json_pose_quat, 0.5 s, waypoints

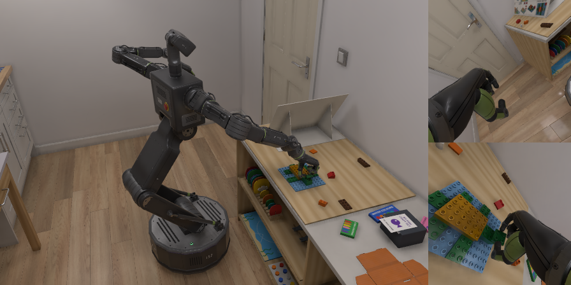R 372 -618 60, -6 -21 -98, 97 -24 -1, 16, tips 17 25 107, 18 67 108, 7 45 63, -10 43 56, -22 42 51. L 279 422 232, 1 1 -100, -92 39 -1, 18, tips 17 -24 106, 17 -70 108, 7 -44 74, -10 -40 66, -21 -39 59. Base. Camera -685 -1583 1118, 42 74 -52, 85 -52 -5
{"right": {"position": [0.372, -0.618, 0.060], "rotation": [0.065, 0.782, 0.613, -0.090], "gripper": 0.016, "thumb": [0.017, 0.025, 0.107], "index": [0.018, 0.067, 0.108], "middle": [0.007, 0.045, 0.063], "ring": [-0.010, 0.043, 0.056], "little": [-0.022, 0.042, 0.051]}, "left": {"position": [0.279, 0.422, 0.232], "rotation": [0.006, -0.550, 0.835, 0.000], "gripper": 0.018, "thumb": [0.017, -0.024, 0.106], "index": [0.017, -0.070, 0.108], "middle": [0.007, -0.044, 0.074], "ring": [-0.010, -0.040, 0.066], "little": [-0.021, -0.039, 0.059]}, "base": [0.000, 0.000, 0.000]}

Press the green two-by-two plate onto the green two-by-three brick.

{"right": {"position": [0.373, -0.617, 0.060], "rotation": [0.066, 0.782, 0.613, -0.089], "gripper": 0.013, "thumb": [0.017, 0.026, 0.106], "index": [0.018, 0.064, 0.107], "middle": [0.007, 0.044, 0.066], "ring": [-0.010, 0.042, 0.059], "little": [-0.021, 0.041, 0.053]}, "left": {"position": [0.278, 0.422, 0.232], "rotation": [0.005, -0.550, 0.835, -0.001], "thumb": [0.018, -0.024, 0.107]}}
